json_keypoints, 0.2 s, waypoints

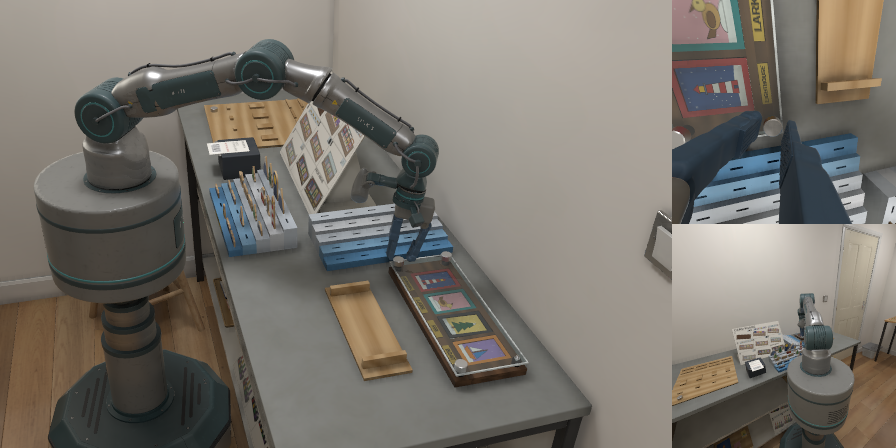R 666 -282 67, -16 0 -99, -96 24 15, 29. Base. Camera 314 -1613 974, 14 84 -52, 99 -14 3
{"arm": {"points": [685.0, -281.2, 185.8, 689.7, -287.4, 63.6, 642.6, -275.9, 71.0]}, "base": [0.0, 0.0, 0.000]}

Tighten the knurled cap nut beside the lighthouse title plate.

{"arm": {"points": [695.4, -269.2, 183.4, 695.2, -295.8, 63.8, 648.2, -284.2, 71.4]}, "base": [-0.1, 0.8, 0.000]}
